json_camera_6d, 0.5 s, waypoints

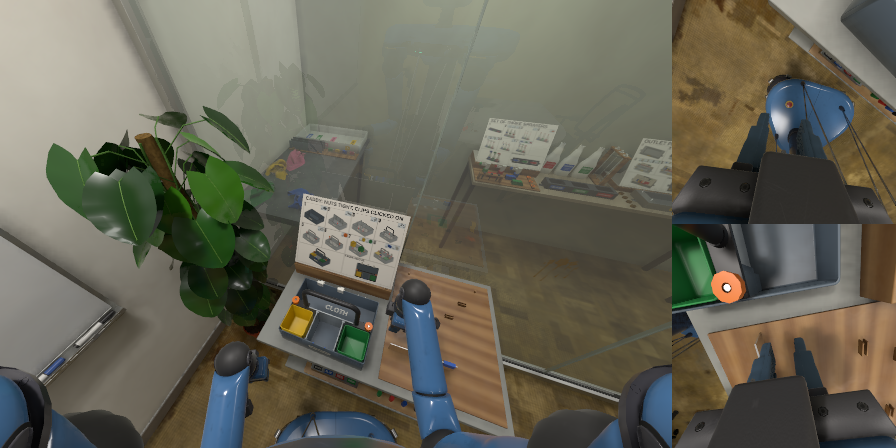R 197 339 759, -6 69 72, 33 -67 67, 26. L -234 460 677, 0 67 74, 100 -7 7, 36. Base. Camera 936, 0 -71 -71
{"right": {"position": [0.197, 0.339, 0.759], "rotation": [-0.941, -0.279, 0.189, 0.332, -0.666, 0.668], "gripper": 0.026}, "left": {"position": [-0.234, 0.460, 0.677], "rotation": [-0.099, -0.736, 0.670, 0.995, -0.072, 0.069], "gripper": 0.036}, "base": [0.000, 0.000, 0.000]}

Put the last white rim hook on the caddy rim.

{"right": {"position": [0.309, 0.416, 0.712], "rotation": [-0.941, -0.299, 0.159, 0.325, -0.665, 0.673], "gripper": 0.026}, "left": {"position": [-0.234, 0.461, 0.677], "rotation": [-0.099, -0.736, 0.670, 0.995, -0.071, 0.069], "gripper": 0.036}, "base": [0.000, 0.000, 0.000]}
